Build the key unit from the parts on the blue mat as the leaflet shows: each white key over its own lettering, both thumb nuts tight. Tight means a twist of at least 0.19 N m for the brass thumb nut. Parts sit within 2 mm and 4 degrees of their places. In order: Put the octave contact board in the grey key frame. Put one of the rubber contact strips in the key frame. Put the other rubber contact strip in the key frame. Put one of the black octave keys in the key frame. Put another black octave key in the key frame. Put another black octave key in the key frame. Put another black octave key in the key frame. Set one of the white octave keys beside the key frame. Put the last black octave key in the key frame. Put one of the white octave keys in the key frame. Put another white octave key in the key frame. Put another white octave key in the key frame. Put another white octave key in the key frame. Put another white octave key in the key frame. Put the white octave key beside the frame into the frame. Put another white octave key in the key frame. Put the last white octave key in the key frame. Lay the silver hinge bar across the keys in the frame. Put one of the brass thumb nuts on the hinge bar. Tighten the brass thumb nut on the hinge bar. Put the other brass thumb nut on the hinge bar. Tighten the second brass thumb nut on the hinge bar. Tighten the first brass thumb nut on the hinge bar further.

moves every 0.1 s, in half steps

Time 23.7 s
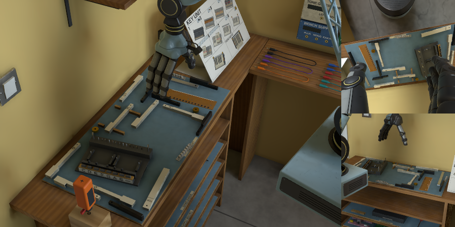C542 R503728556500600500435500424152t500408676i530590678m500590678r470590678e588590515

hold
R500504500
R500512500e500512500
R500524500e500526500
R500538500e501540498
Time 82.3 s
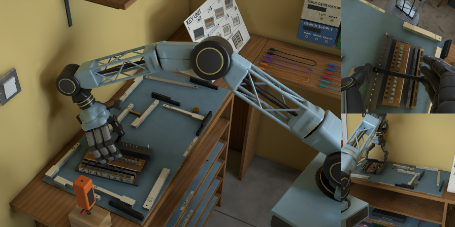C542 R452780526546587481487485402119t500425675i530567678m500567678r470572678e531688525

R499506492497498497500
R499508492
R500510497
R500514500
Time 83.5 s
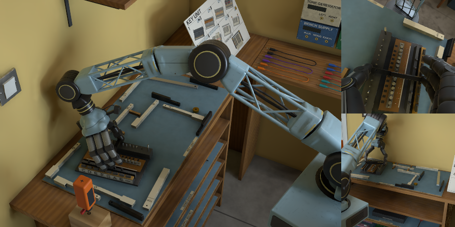C542 R452785525546586480487484402120t500424675i530567678m500567678r470572678e529691525

R503498505
R503498505500502497500
hold
hold
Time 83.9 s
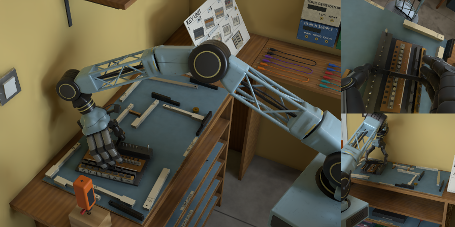C542 R452785526547586479487484402120t500424675i530567678m500567678r470572678e529691525

R500502500499500502500
R502504501496500502500
R500506503493500502500
R500506503
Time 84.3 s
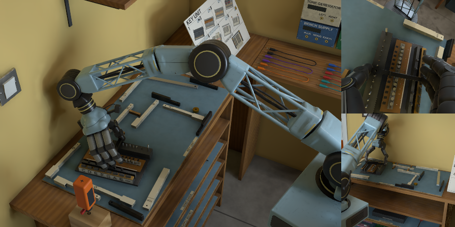C542 R452786526546586477487482403120t500424675i530567678m500567678r470572678e530692527

R502504501496500502500
hold
hold
hold
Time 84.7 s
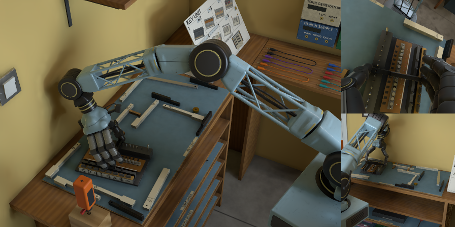C542 R452786526546586476487480403120t500424675i530567678m500567678r470572678e530692527

Rt500501500r500498500
Rt500501500r500501500
Rt500499500i500501500
Rt500499500m500501500r500501500
Rt500498500i500502500m500502500r500501500
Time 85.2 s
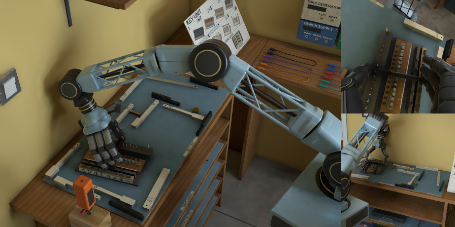C542 R452786526546586476487480403121t500423675i530568678m500567678r470574678e530692527

Rt500498500i500502500m500503500
Rt500495500i500506500m500506500r500505500
Ri500507500m500508500r500504500
Rt500497501i500506500r500502500
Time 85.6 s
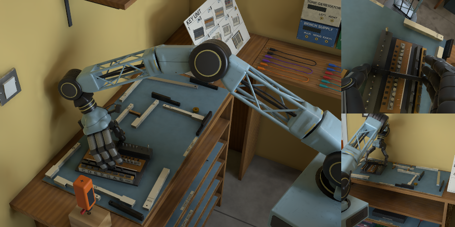C542 R452786526546586476487480403131t500419675i530573678m500573678r470577678e530692527

Rt500501501
Rt500503501
hold
Rt500502500
Rt500502500
hold
Rt500502501
hold
R500498500t500501501i500502500m500502500r500501501
R500490500
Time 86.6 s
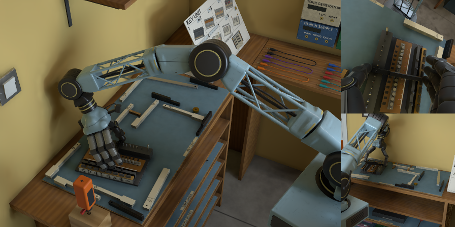C542 R452786526546586476487480403133t500420676i530577678m500577678r470578678e530692527

R500482500r500501500
R503468505502502501500t500499500
R508462515503508503500
R520466535506520505500
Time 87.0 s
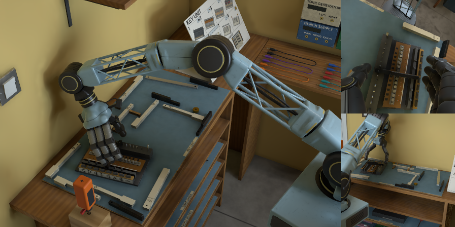C542 R453780528544587476484481403134t500420676i530578678m500578678r470578678e532688528

R531480559509534505500
R546490587511552509500
R557494608512566510500
R568496623511576512500
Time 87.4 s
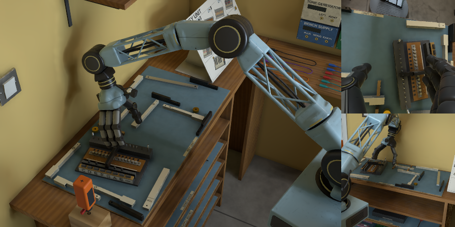C542 R462778546529591469450487415135t500420676i530578678m500578678r470578678e545677536

R570498630508580512500
R570500633502580510500
R570498633496580507500
R570500633492582506500
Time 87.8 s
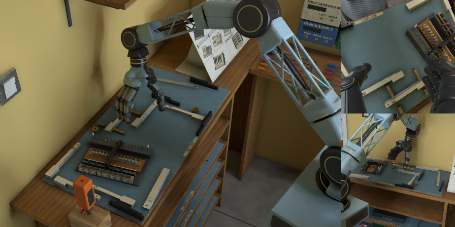C542 R476778571503592461413484454135t500420676i530578678m500578678r470578678e564666547

R570500630488582505500
R571504628482578503500
R565510623477574502500
R557524608476562500500
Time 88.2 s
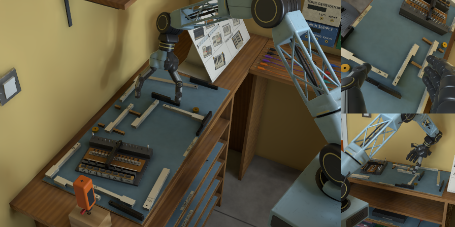C542 R489779596479587454402481508135t500420676i530578678m500578678r470578678e579665558

R546534588479550500500
R531536559484534500500
R518526537492522501500
R510514516497510500500
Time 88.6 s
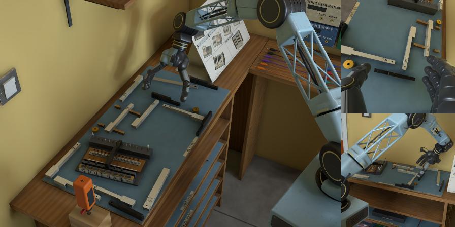C542 R494785607469582452407483531135t500420676i530578678m500578678r470578678e586671567

hold
R501500498500500500500
hold
hold
R500500500
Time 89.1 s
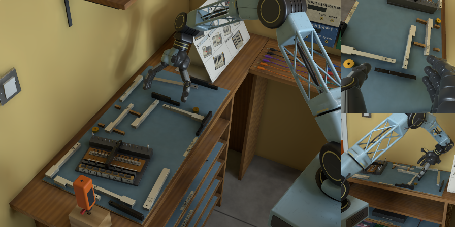C542 R495786608468582452407483532135t500420676i530578678m500578678r470578678e586672568

R500502500
R500506500
R500514500
R498524499500500497500
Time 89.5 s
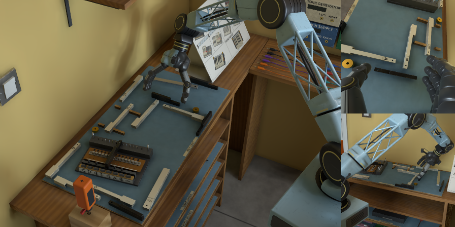C542 R495787608468582452407483532135t500420676i530578678m500578678r470578678e586672568

R498532499
R498530499
R502522501
R502510501
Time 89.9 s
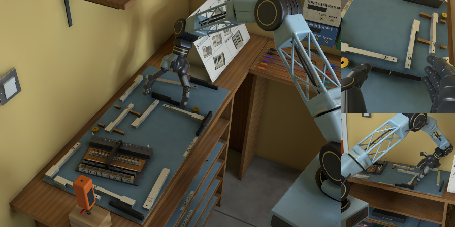C542 R495792607470582452407484532135t500420676i530578678m500578678r470578678e584675569

hold
hold
Rt500504500i500498500m500497500r500496500
Rt500505500i500496500m500496500r500495500
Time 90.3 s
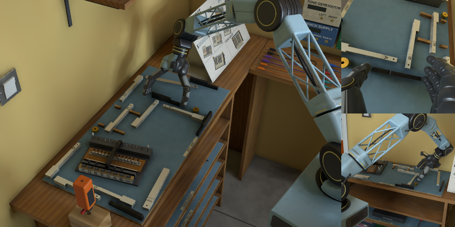C542 R495793607470582452406485532133t500420676i530577678m500577678r470576678e584675569

Rm500496500r500495500
Ri500496500m500496500r500495500
Rt500504500i500496500m500496500r500495500
Rt500504500i500496500m500496500
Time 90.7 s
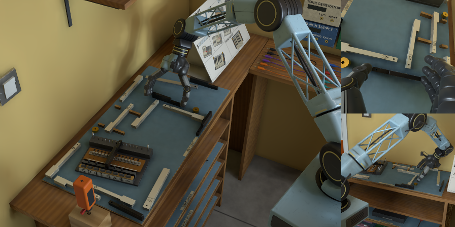C542 R495793607470582452406485532127t500422676i530572678m500572678r470571678e584675569

Rt500505500
Rt500503501i500501500m500501500
Rt500504502i500500501m500499500r500497501
hold
Rt500506501i500497500m500498500r500495501
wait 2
Rm500499500
Rm500498500r500495500
hold
R498490499
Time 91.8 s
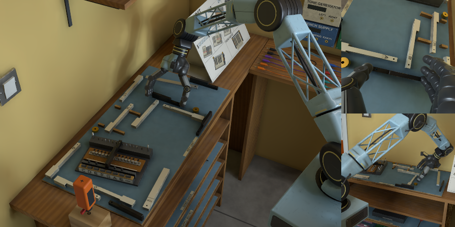C542 R495793607470582452406484532121t500424676i530568679m500568678r470570678e584675569

R498476496
R495454488504494501500
R490438472507484501500
R479434448513470501500
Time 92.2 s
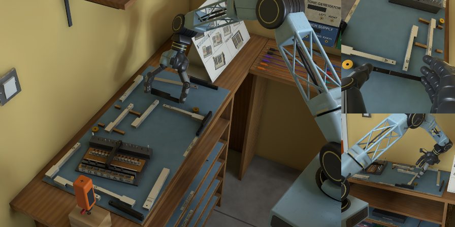C542 R494787606471583452406483529120t500424676i530568679m500568678r470571678e585671566

R472444425517458499500
R462464401521444497500
R456482383522432496500
R453496371518424494500
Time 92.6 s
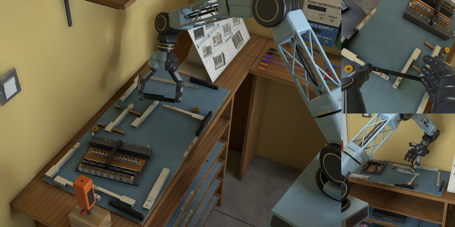C542 R487777587489590457402483490120t500424676i530568679m500568678r470571678e578663555

R452500369514422493500t500504501e425496437
R451502370508422491500
R450500369505422488500
R450500369499422489500
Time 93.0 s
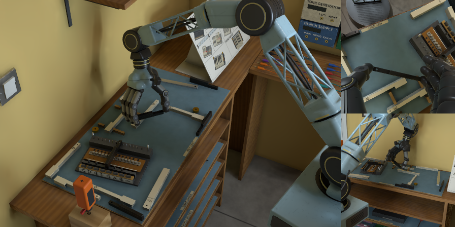C542 R479777565512592463417489445120t500424676i530568679m500568678r470571678e563663543

R451502370493422486500t500503500m500501500
R454502373489424485500
R455504378485430484500
R461506395483440486500
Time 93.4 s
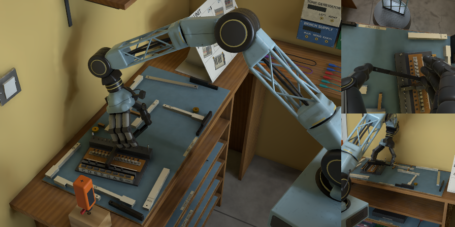C542 R469777536540588473461490408121t500424676i530568679m500568678r470571678e546672533

R468512414485452487500
R480516443488468490500r500495501
R489516464492482493500
R495510485495492496500t500503501
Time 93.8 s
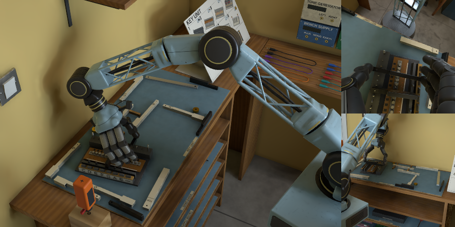C542 R465780524552582478484484403121t500424675i530568679m500568678r470571678e536681528

hold
hold
Rt500504501r500494501
Rt500505501
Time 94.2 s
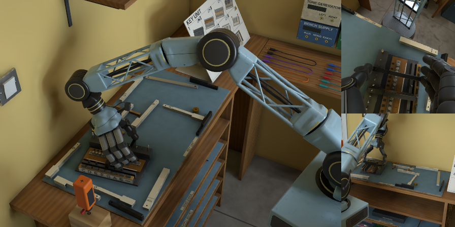C542 R464780522553582478486483403121t500424676i530568679m500568678r470570678e535683527

Rt500506501i500499500m500498500r500493501
R500500500502498501500
R498502499
R498506499501498498500
R500512500t500504501m500501500r500494501
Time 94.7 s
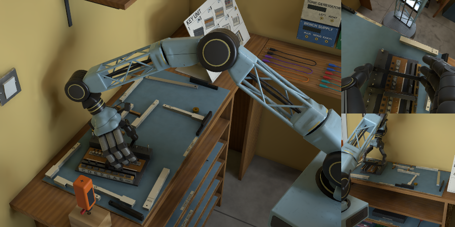C542 R464781522554582479487483402119t500425676i530568679m500567678r470570678e535683527

R500520500
R502518501t500503500
R500516500r500495501
R500510500i500501500
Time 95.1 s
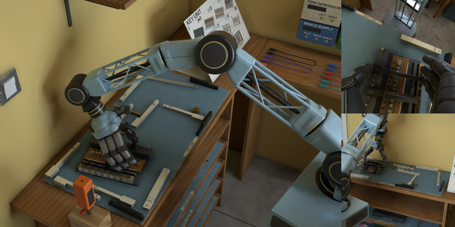C542 R464785522554581479487484402120t500424676i530568679m500567678r470571678e534685527

hold
Rt500503501m500501500
hold
hold
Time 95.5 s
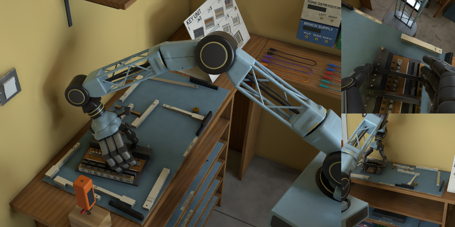C542 R464785522554581479487484402121t500424676i530568679m500568678r470571678e534685527

Rt500502500r500497500
Rt500500499m500499500r500501500
Rt500499500m500501500
Ri500501500r500501500
Rt500499500i500502500m500502500r500501500
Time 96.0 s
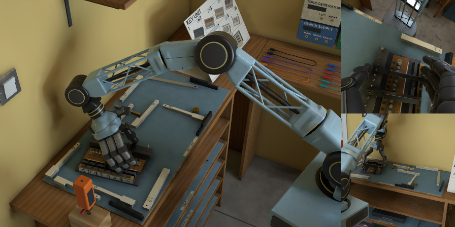C542 R464785522554581479487484402122t500423675i530569679m500568678r470572678e534685527

Rt500499500i500503500m500502500
Rt500495500i500506500m500506500r500505500
Rt500496500i500506500m500507500
Rt500499500r500503500
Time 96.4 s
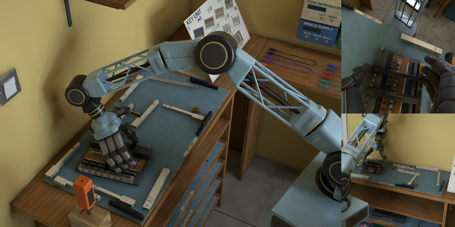C542 R464785522554581479487484402131t500419675i530574679m500574679r470576678e534685527

hold
Ri500501499
hold
hold
Rt500501501i500501500
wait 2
R502492501t500499500i500501500m500502499r500502500
R502482501m500502500
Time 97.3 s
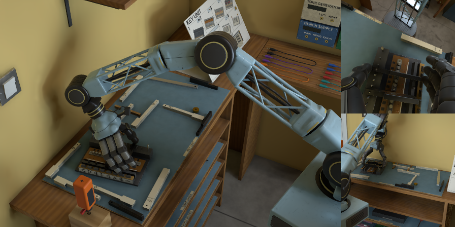C542 R464785522554581479487483402132t500421676i530577678m500576678r470577678e534685527

R500472500i500501500m500502500
R502468501
R513476509
R530486523502502501500
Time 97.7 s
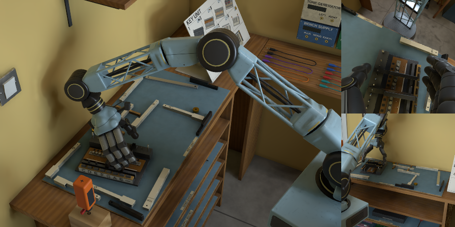C542 R465779523554582479487484402134t500420676i530578678m500578678r470578678e536682527

R554496542503504500500
R575498557503506500500
R599498572503508500500
R614496583504510498500
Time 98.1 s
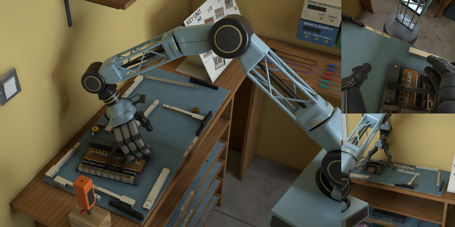C542 R479779533553582479483485402135t500420676i530578678m500578678r470578678e546672533

R620496588504510498500
R620498588503508497500
R618500589503508497500
R620500588504508498500
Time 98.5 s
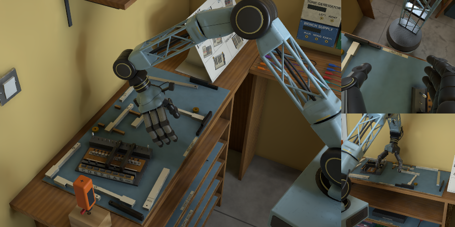C542 R503779551553582477477488403135t500420676i530578678m500578678r470578678e562661540

R618502587504510498500
R615506584505508497500
R599520575505508497500
R581532560503506497500
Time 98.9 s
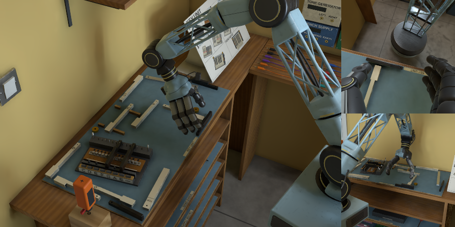C542 R526781567552582476471491405135t500420676i530578678m500578678r470578678e575655544

R555532540501504498500
R532526525
R512514508
hold
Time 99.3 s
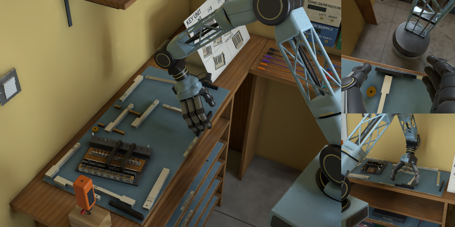C542 R534786573552582476469492405135t500420676i530578678m500578678r470578678e577656547

R502500501
hold
hold
R500506500
R500514500501502498500
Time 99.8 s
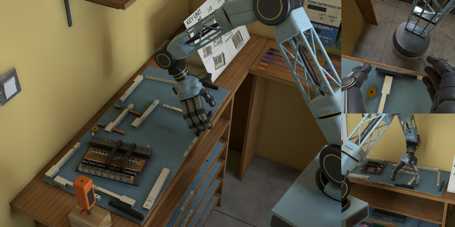C542 R534786573552582476469492405135t500420676i530578678m500578678r470578678e577656547

R500526500
R500532500
R503528500498500499500
R501520498
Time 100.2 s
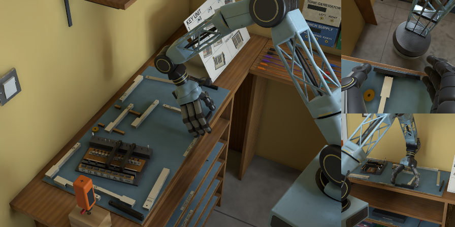C542 R534792573553581476468492406135t500420676i530578678m500578678r470578678e575659549

R500510500
hold
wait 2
Rt500504500i500496500m500497500r500496500
Rt500506500i500495500m500495500r500494500
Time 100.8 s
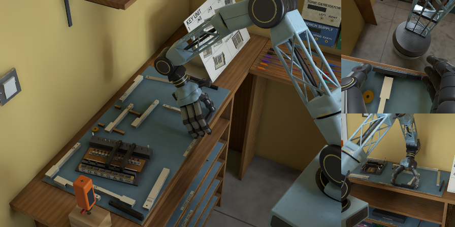C542 R534793573553581475468492406134t500420676i530578678m500578678r470578678e575660550

Rt500505500i500495500
Ri500495500m500496500r500494500
Rt500497500m500495500r500499500
Rt500500501i500499500m500499500r500498500
Rt500502501
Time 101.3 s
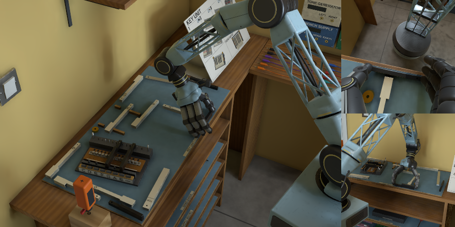C542 R534793573553581475468492406125t500423676i530571678m500572678r470572678e575660550

Ri500500501r500498501
Rt500505500i500497500m500498500r500496500
Rr500495501
hold
Ri500498500m500498500r500494501
Rt500504501r500493501
R500498500
R500488500
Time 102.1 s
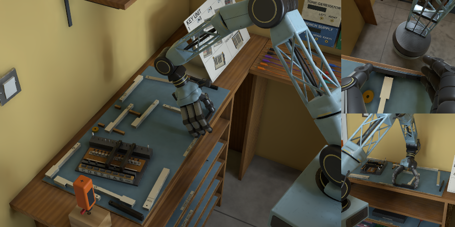C542 R534793573553581475468492406120t500425676i530567678m500569678r470572678e575660550

R498474499
R493452496504504501500
R484434494510512501500
R469426487517524504500
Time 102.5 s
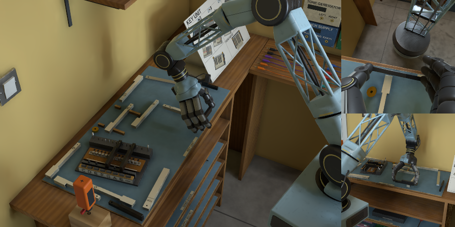C542 R533785572552582476465495406120t500425676i530567678m500569678r470572678e577655546

R455432479524534505500
R434452472532548509500
R420470465538560512500
R408488460539572516500
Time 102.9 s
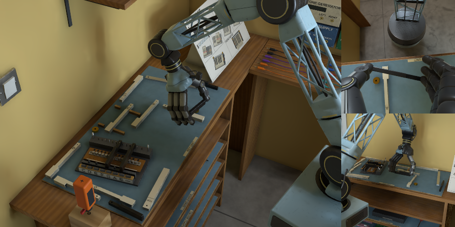C542 R520774567540589480438511422120t500425676i530567678m500569678r470572678e577648536

R404496459538576520500
R402500457534580522500
R402500457530582523500
R402498457526582525500
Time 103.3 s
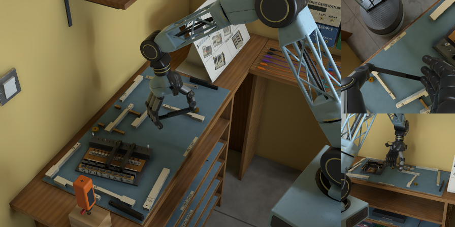C542 R500774559519597487406515470120t500426676i530567678m500569678r470572678e574643525

R403500459522582527500
R404500459518582529500
R403502456512584529500
R400500456507586532500
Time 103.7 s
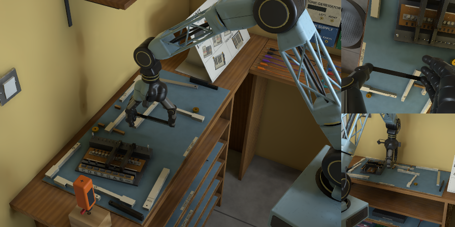C542 R480774551497600495404498528120t500426676i530567678m500569678r470572678e570641514

R399500455502586534500
R399500458497586537500
R399502455493586539500
R396502455487586542500
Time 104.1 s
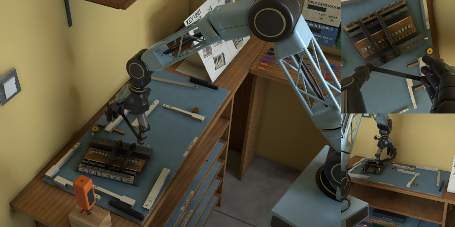C542 R459774543474596503440481577120t500426676i530567678m500569678r470572678e565641504

R396502455483582541500
R403504459480576541500
R415510463480566538500
R433520471482552532500
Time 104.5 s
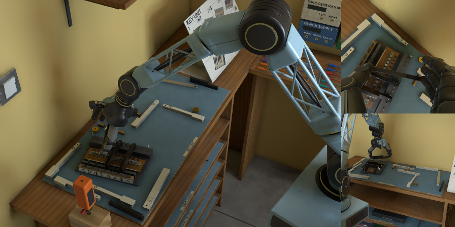C542 R439775535453588511493484598120t500426676i530567678m500569678r470572678e558643494

R449528480485536524500
R468532488488522516500
R482526493494512510500
R494514498499506504500
